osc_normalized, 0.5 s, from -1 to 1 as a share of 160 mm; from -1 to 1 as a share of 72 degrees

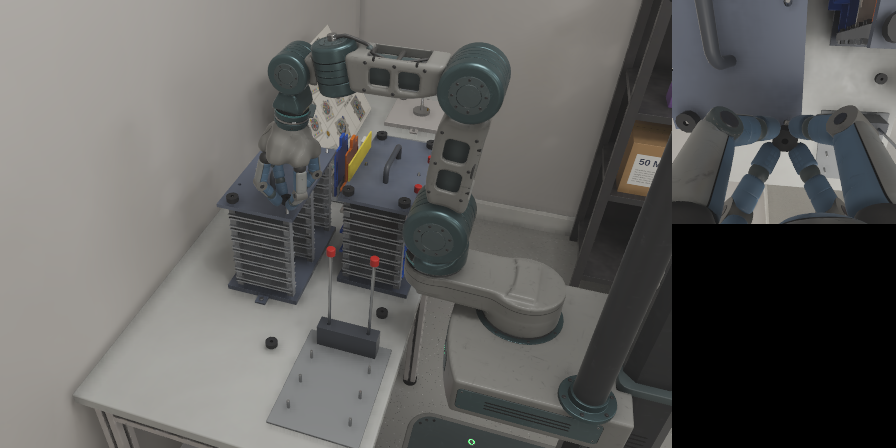R 518 -14 272, 10 0 -99, -70 71 -7, 19, tips 0 -18 157, 20 0 157, 0 20 158, -19 0 157. Base. Camera 135 866 951, 24 -75 -62, -95 -31 1

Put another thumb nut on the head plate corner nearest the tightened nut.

[0.000, 0.001, -0.024, 0.000, 0.000, 0.000, 0.95, 0.000, 0.000, 0.000, 0.003, 0.006, -0.003, 0.006, -0.004, -0.009, -0.003, 0.006, -0.003, 0.000, 0.000, 0.000]
